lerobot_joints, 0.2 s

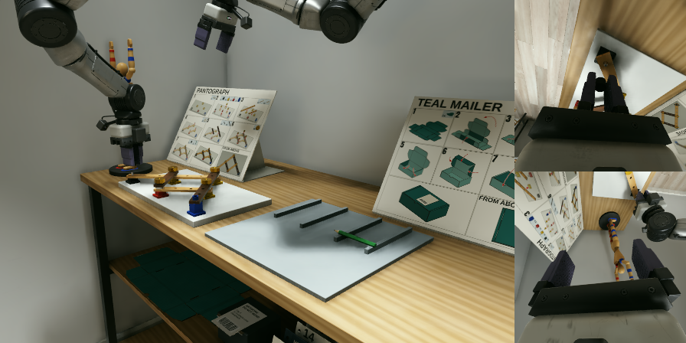R joints 53 -17 -57 73 39 -90 10, 494 237 396, 15 35 -93, -85 53 6, 94. L joints 20 56 -54 79 60 -59 -108, 402 462 85, 0 -1 -100, 79 -61 0, 17. Torso joints 543. Camera -702 146 336, 97 -3 -25, -3 -100 -1
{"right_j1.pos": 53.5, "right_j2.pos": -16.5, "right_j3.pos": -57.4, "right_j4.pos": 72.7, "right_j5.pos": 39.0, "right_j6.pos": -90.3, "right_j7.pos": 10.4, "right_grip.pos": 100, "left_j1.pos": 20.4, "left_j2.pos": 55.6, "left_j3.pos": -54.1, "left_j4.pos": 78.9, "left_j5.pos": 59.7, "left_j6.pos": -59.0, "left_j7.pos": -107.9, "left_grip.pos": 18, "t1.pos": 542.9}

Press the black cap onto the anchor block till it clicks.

{"right_j1.pos": 53.4, "right_j2.pos": -16.5, "right_j3.pos": -57.4, "right_j4.pos": 72.7, "right_j5.pos": 39.1, "right_j6.pos": -90.3, "right_j7.pos": 10.4, "right_grip.pos": 100, "left_j1.pos": 21.8, "left_j2.pos": 53.9, "left_j3.pos": -53.9, "left_j4.pos": 74.6, "left_j5.pos": 60.0, "left_j6.pos": -58.8, "left_j7.pos": -109.6, "left_grip.pos": 0, "t1.pos": 542.9}
